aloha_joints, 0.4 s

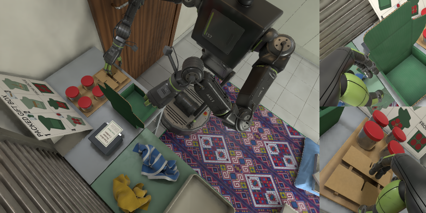R joints 19 73 -38 110 45 -46 37, 460 -381 63, 4 1 -100, 100 8 4, 61, tips 15 9 124, 24 85 125, 6 85 125, -10 40 66, -21 39 60. L joints 66 16 -46 102 49 -100 58, 502 -16 285, -14 -22 -96, -98 15 11, 30, tips 15 -24 124, 24 -69 125, 7 -70 125, -10 -40 66, -21 -39 60. Torso joints 455. Base. Camera 732 170 872, -34 -22 -91, -71 69 10
[1.160, 0.280, -0.810, 1.778, 0.862, -1.748, 1.010, 0.31, 0.015, -0.024, 0.124, 0.024, -0.069, 0.125, 0.007, -0.070, 0.125, -0.010, -0.040, 0.066, -0.021, -0.039, 0.060, 0.339, 1.265, -0.662, 1.922, 0.780, -0.808, 0.645, 0.63, 0.015, 0.009, 0.124, 0.024, 0.085, 0.125, 0.006, 0.085, 0.125, -0.010, 0.040, 0.066, -0.021, 0.039, 0.060, 0.455, 0.000, 0.000, 0.000]

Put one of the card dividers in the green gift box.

[1.375, 0.085, -1.139, 1.411, 0.955, -1.686, 0.986, 0.31, 0.015, -0.025, 0.124, 0.024, -0.069, 0.125, 0.007, -0.070, 0.125, -0.010, -0.041, 0.066, -0.021, -0.039, 0.059, 0.341, 1.266, -0.661, 1.926, 0.779, -0.811, 0.647, 0.63, 0.015, 0.009, 0.124, 0.024, 0.085, 0.125, 0.006, 0.084, 0.125, -0.010, 0.040, 0.066, -0.021, 0.039, 0.059, 0.455, 0.000, 0.000, 0.000]
